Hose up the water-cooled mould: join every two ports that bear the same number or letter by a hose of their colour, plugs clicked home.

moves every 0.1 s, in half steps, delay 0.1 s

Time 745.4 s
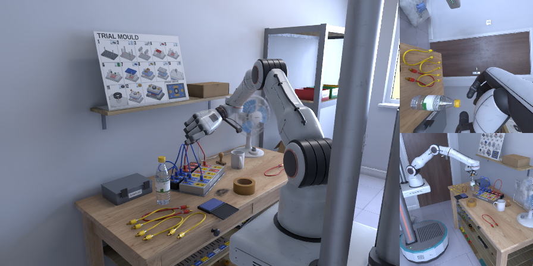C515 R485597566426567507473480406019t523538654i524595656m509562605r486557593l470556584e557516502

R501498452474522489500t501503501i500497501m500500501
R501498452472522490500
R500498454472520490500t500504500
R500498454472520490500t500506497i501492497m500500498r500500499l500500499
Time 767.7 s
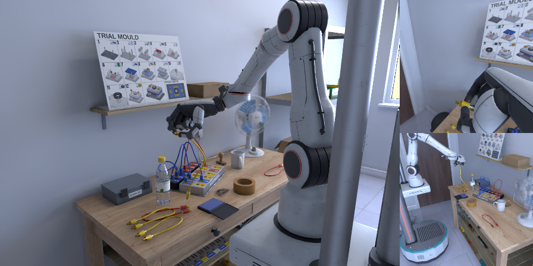C515 R477574519454578458415475547001t525548654i526577656m509564589r485561580l469559572e565480451

hold
hold
hold
hold
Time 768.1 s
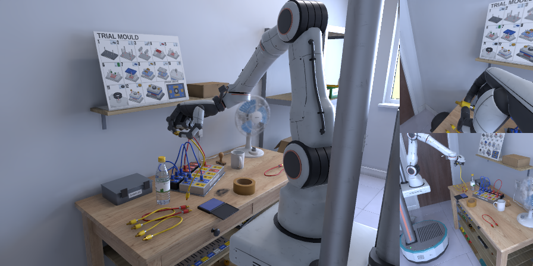C515 R477574519454578458415475547001t524548654i526577656m509564589r485561580l469559572e565480451

hold
hold
hold
hold
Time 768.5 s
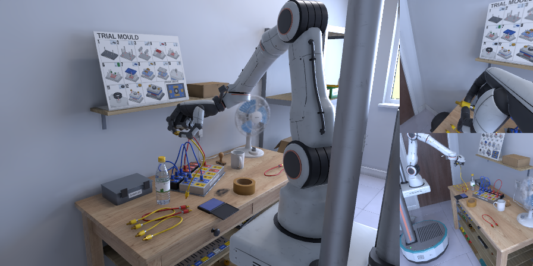C515 R477574519454578458415475547001t524548654i526577656m509564589r485561580l469559572e565480451

hold
hold
hold
hold
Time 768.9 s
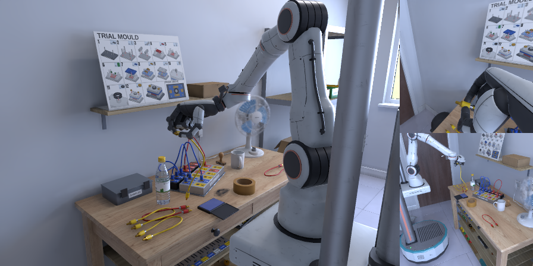C515 R477574519454578458415475547001t524548654i526577656m509564589r485561580l469559572e565480451

R504462503503498501500
R508424507505496502500
R518406513513490502500
R524408519520484503500
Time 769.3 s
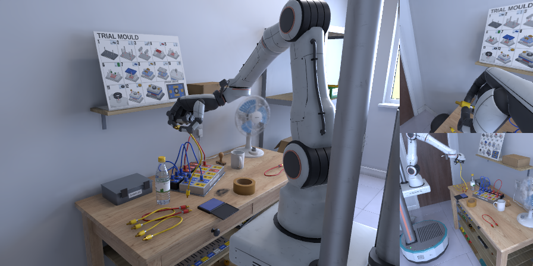C515 R478566520454579459415474545001t524548654i526577656m509564589r485561580l469559572e566479448

R529420527523480505500
R533438530523476505500
R533454532526476506500
R533466532526476506500
